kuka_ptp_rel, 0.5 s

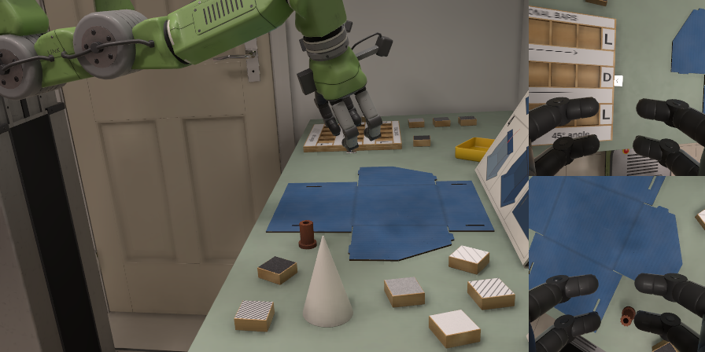R joints 6 10 76 23 63 -123 107, 624 -166 178, 18 33 -93, 44 -87 -22, 28, tips 18 -22 131, 18 22 131, -18 22 131, -18 -22 131. L joints 32 -2 80 34 68 -130 114, 548 386 171, 29 -23 -93, 1 -97 24, 29, tips 18 23 131, 18 -22 131, -18 -22 131, -18 22 131. Torso joints 708. Base. Camera 673 -981 397, -22 92 -32, 97 20 -9

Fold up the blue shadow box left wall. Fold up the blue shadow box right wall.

R: PTP_REL {A1 -0.77, A2 10.84, A3 -6.33, A4 -8.64, A5 -6.44, A6 -1.00, A7 12.39}
L: PTP_REL {A1 -15.14, A2 13.96, A3 -6.66, A4 -11.68, A5 -7.69, A6 0.52, A7 10.39}
L: GRIP(29.4)
